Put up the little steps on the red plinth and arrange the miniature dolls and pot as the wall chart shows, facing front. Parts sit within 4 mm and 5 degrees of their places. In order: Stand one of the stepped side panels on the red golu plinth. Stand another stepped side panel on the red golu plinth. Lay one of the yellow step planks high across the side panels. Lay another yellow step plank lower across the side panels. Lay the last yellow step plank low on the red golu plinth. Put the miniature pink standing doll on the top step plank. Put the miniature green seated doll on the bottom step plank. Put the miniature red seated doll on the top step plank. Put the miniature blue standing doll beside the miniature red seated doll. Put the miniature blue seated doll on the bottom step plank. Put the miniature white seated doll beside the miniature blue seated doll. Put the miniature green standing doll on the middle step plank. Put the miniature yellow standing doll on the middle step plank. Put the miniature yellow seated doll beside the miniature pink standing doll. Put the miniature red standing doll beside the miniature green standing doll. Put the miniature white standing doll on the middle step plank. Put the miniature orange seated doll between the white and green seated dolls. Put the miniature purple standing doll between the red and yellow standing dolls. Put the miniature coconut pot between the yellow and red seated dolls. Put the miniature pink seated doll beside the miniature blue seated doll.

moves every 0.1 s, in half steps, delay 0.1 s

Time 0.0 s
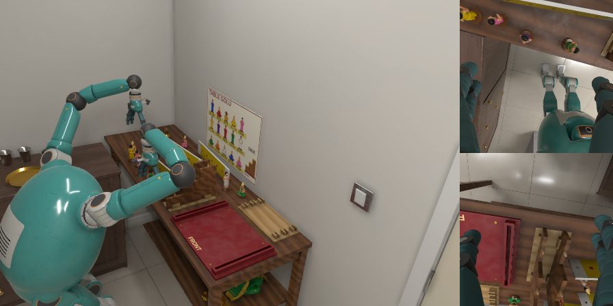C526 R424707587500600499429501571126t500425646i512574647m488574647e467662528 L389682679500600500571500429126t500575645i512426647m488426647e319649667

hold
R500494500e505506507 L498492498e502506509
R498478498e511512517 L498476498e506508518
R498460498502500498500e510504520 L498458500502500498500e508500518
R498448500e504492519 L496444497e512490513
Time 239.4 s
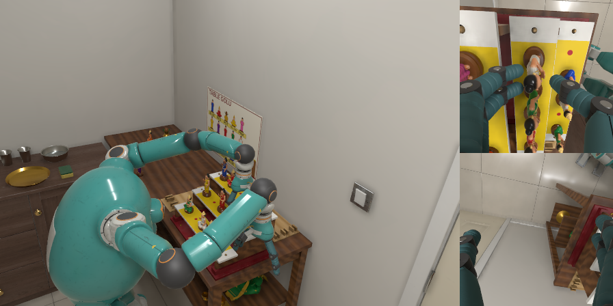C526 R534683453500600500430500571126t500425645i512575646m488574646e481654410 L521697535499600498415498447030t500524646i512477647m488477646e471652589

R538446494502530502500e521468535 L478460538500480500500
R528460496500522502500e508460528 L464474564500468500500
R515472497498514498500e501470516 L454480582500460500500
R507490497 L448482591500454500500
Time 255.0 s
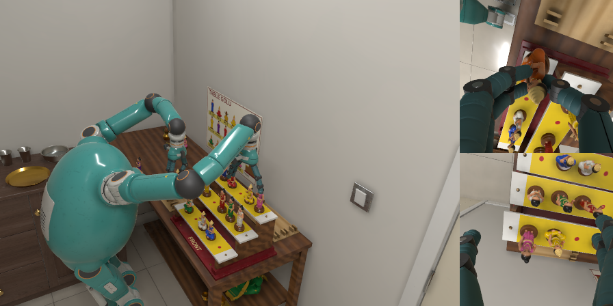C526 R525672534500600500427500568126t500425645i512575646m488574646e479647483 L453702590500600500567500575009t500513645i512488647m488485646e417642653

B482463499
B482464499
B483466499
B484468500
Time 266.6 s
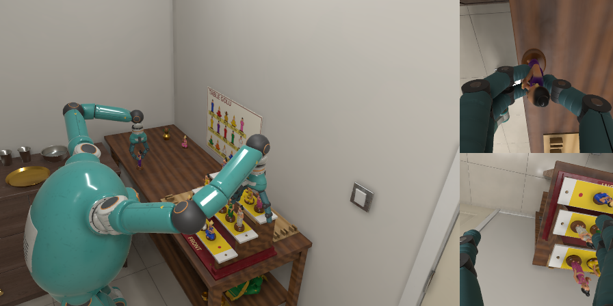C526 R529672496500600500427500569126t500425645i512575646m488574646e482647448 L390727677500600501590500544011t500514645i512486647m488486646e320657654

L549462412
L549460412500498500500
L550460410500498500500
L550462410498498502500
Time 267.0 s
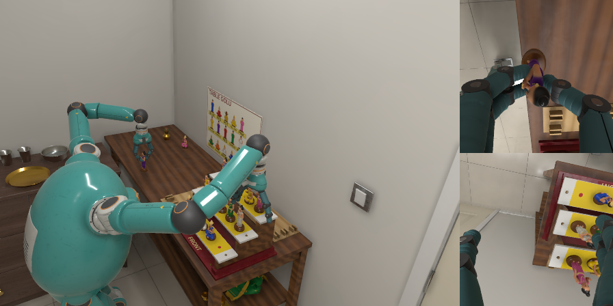C526 R529673496500600500427500569126t500425645i512575646m488574646e482647448 L400719660500600501589499545011t500514645i512486647m488486646e323657656

L551464413498498502500e565496522
L557466414498496500500
L562468417
L568472418498498500500
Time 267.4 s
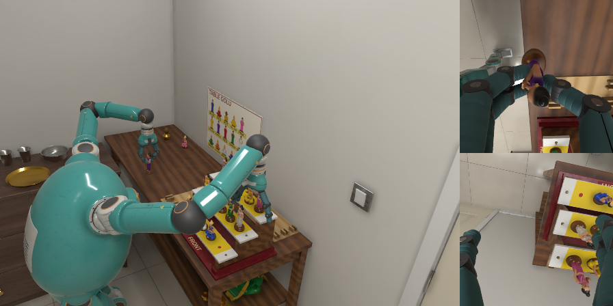C526 R529673496500600500427500569126t500425645i512575646m488574646e482647448 L411711641500600500588500547011t500514645i512486647m488486646e337657661

L571474423
L575476424498498500500e611486499
L577478426500496500500
L579478427
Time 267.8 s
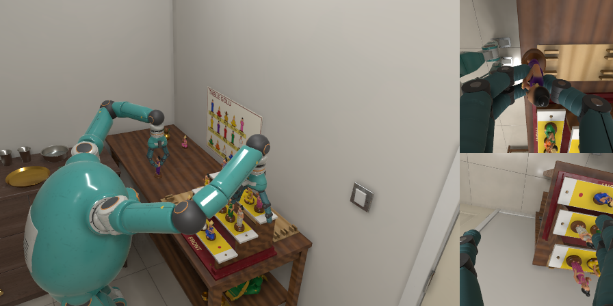C526 R529673496500600500427500569126t500425645i512575646m488574646e482648448 L429705622499600500587500549011t500514645i512486647m488486646e367654662

L579478427498498498500
L579480427498498498500
L576480428
L576478428500498500500e591478446
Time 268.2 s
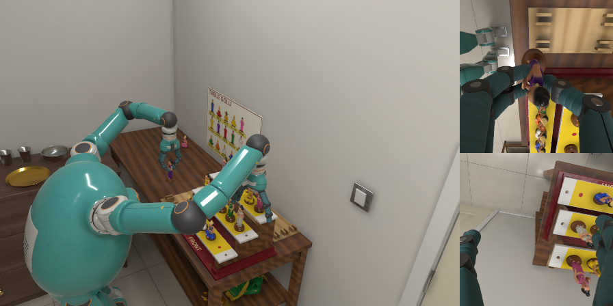C526 R529672496500600500427500569126t500425645i512575646m488574646e482648448 L444701608500600500587500550011t500514645i512486647m488486646e384653657

L577478426
L577478426500498498500
L576482428500496500500
L578478429
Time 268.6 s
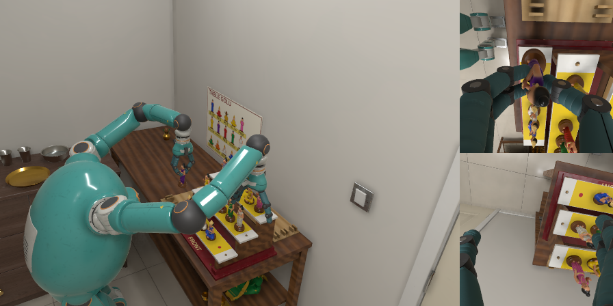C526 R529673496500600500427500569126t500425645i512575646m488574646e482647448 L463696590499600500585501552011t500514645i512486647m488486646e408648640

L579478427498498498500
L574478430
L567480434500498498500
L551484451
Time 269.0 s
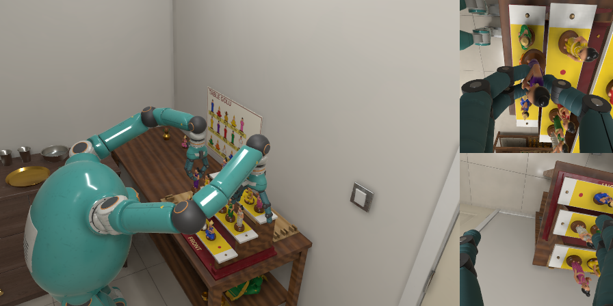C526 R529673496500600500427500569126t500425645i512575646m488574646e482647448 L479692575499600500585501553011t500514645i512486647m488486646e422646621

L533490470
L515496487
hold
hold
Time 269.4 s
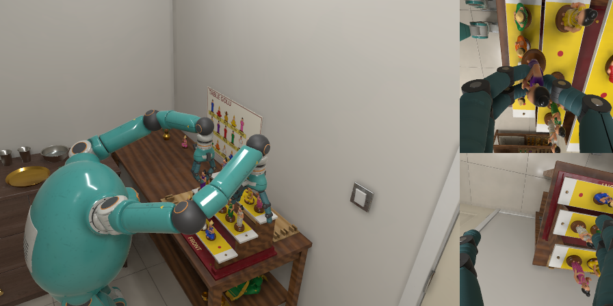C526 R529673496500600500427500569126t500425645i512575646m488574646e482647448 L483690571500600500585500553011t500514645i512486647m488486646e425646614

hold
L509508506
L518520512500500498500
L531534519503498496500
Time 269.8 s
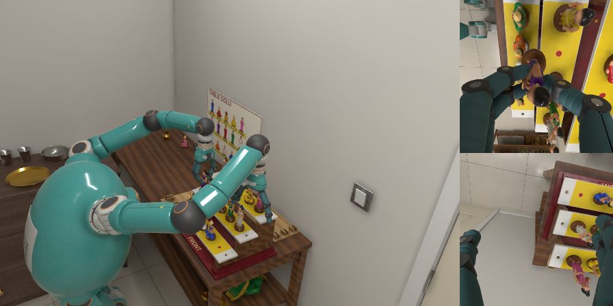C526 R529672496500600500427500569126t500425645i512575646m488574646e482647448 L484692571500600500585500553011t500514645i512486647m488486646e425647615

L540542525505498495500
L540544525505500495500
L534542522505500497500
L524534513
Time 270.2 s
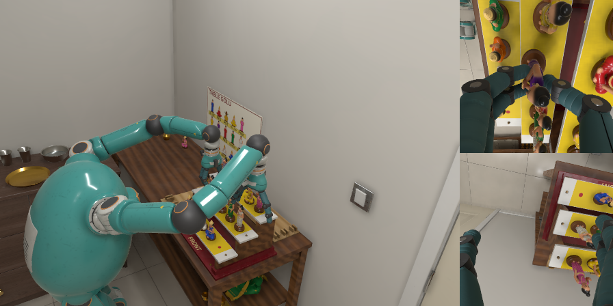C526 R529673496500600500427500569126t500425645i512575646m488574646e482647448 L493702577503600504584495554011t500514645i512486647m488486646e428653613

L511530506
L504524503500498498500
L500516500
L500508500
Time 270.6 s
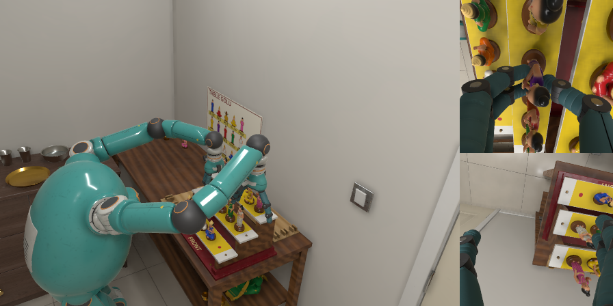C526 R529673496500600500427500569126t500425645i512575646m488574646e482647448 L495707578504600504584494555011t500514645i512486647m488486646e429655614

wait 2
Lt500493497i500508497m500505498
Lt500498499i500503499m500502499
Lt500501500i500499500m500499500
Lt500502500i500498500m500498500
Lt500503500i500496500m500496500
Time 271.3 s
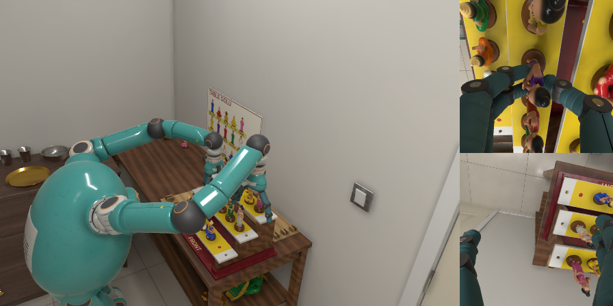C526 R529673496500600500427500569126t500425645i512575646m488574646e482647448 L495707578504600504584494555014t500516645i512485647m488485646e429655614

Lt500504500i500496500m500496500
Lt500507500i500493500m500494500
hold
hold
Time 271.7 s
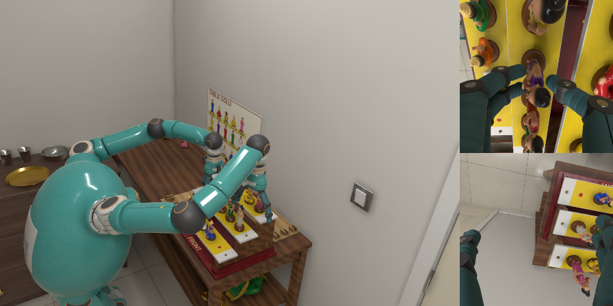C526 R529673496500600500427500569126t500425645i512575646m488574646e482647448 L495708578504600504584494555024t500521645i512479647m488480646e429655614

Lt500502500m500498501
L500498502
L500484502
L500466500
L500444498
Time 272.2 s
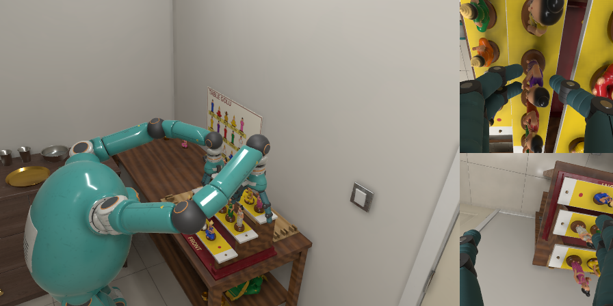C526 R529673496500600500427500569126t500425645i512575646m488574646e482647448 L495706578504600504584494555030t500524645i512477647m488477647e428655614

L498430500
L492438511
L481460523
L465484542
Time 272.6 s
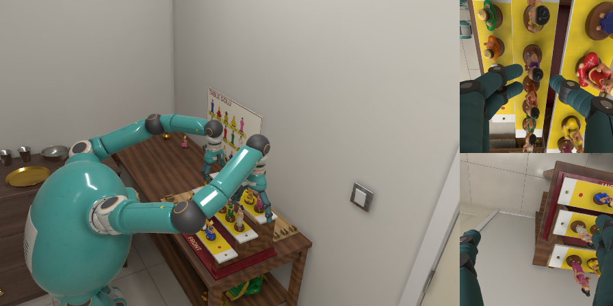C526 R529673496500600500427500569126t500425645i512575646m488574646e482647448 L494692579504600504584494555030t500524645i512477647m488477647e426648613

L448500561
L437508577500500502500
L432508582500498502500
L429508583
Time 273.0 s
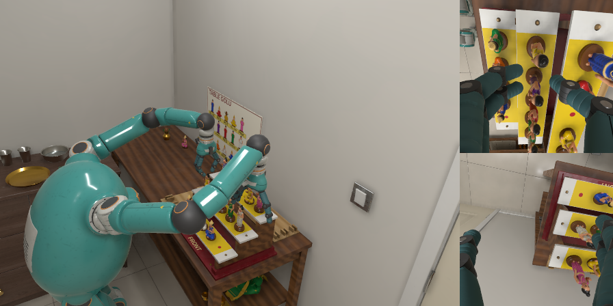C526 R529673496500600500427500569126t500425645i512575646m488574646e482647448 L482692593504600504583494555030t500524645i512477647m488477647e415647632

L429508583498498502500
L429508583
L431510584
L431510584e421504555
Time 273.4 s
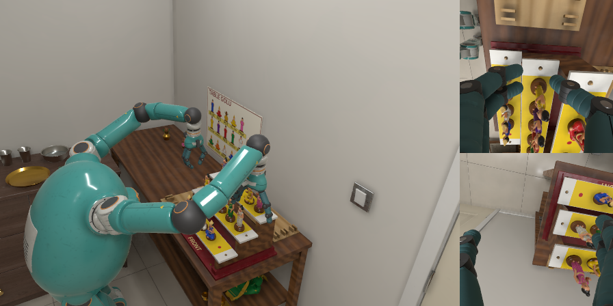C526 R529673496500600500427500569126t500425645i512575646m488574646e482647448 L469694609504600503583495556030t500524645i512477647m488477647e403649645

L429510583500498502500
L429510583
L429512583
L429516583500500502500
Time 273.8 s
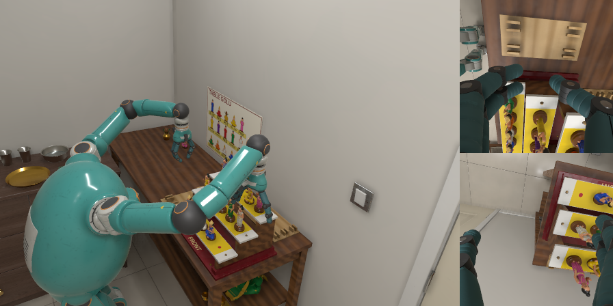C526 R529673496500600500427500569126t500425645i512575646m488574646e482647448 L453696627504600503582496557030t500524645i512477647m488477647e384651656

L431518584499498504500
L431520584
L432522582
L432522582e417506507
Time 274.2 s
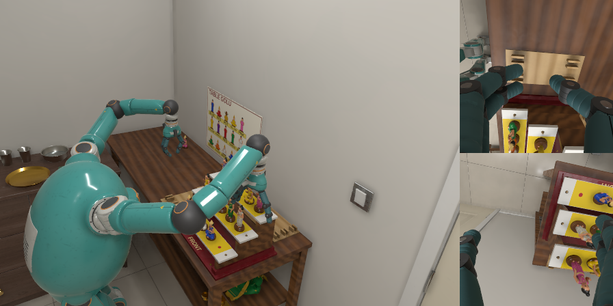C526 R529673496500600500427500569126t500425645i512575646m488574646e482647448 L438700646502600502582497557030t500524645i512477647m488477647e366655662

L430522581
L430522581500498502500
L431524584
L431522584
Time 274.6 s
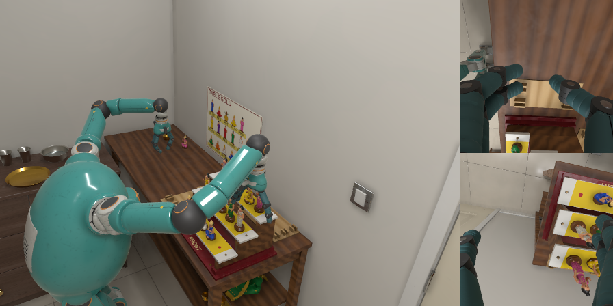C526 R529673496500600500427500569126t500425645i512575646m488574646e482647448 L423705664502600502582498558030t500524645i512477647m488477647e348657663

L432522582500498500500
L430522581
L430522581
L432522582500498502500
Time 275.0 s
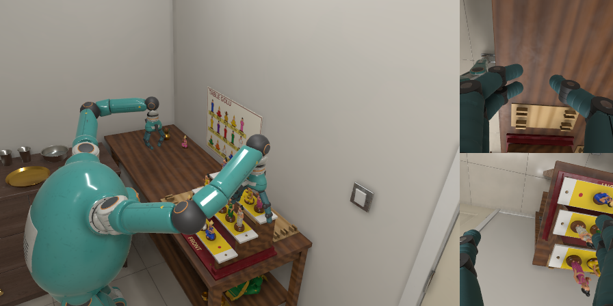C526 R529673496500600500427500569126t500425645i512575646m488574646e482647448 L408710682502600501581498559030t500524645i512477647m488477647e335658661

L432524582
L430524581
L429522583
L432522582
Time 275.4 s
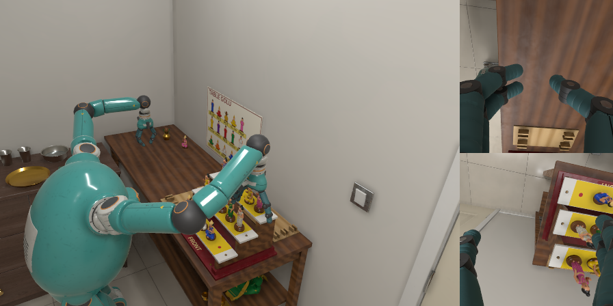C526 R529673496500600500427500569126t500425645i512575646m488574646e482647448 L391715702501600500580499559030t500524645i512477647m488477647e329659659

L432522582500498502500
L432522582
L432524582
L433522578e528512512
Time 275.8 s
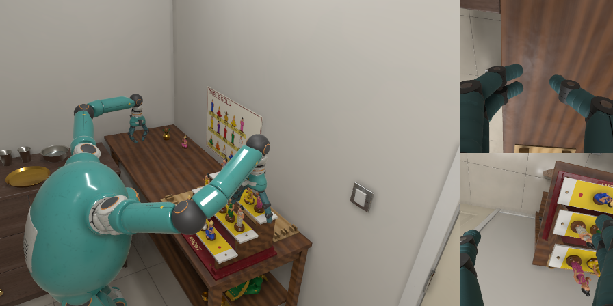C526 R529673496500600500427500569126t500425645i512575646m488574646e482647448 L378719718501600500580500560030t500524645i512477647m488477647e330661660

L438520573502498502500
L456512556
L470510535
L487504516
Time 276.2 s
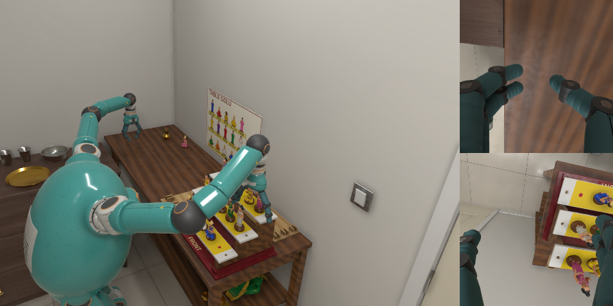C526 R529673496500600500427500569126t500425645i512575646m488574646e482647448 L365724734500600500579500561030t500524645i512477647m488477647e339666664

L497502504500500500500
L500500500
hold
hold
B501502499
